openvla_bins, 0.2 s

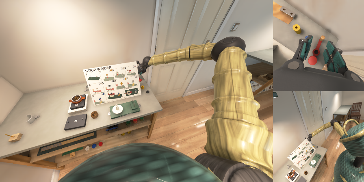R 15 -192 983, -34 24 91, 80 -43 42, 46. Base. Camera 635, 0 -70 -71

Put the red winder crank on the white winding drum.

128 130 130 128 128 128 106 128 128 128
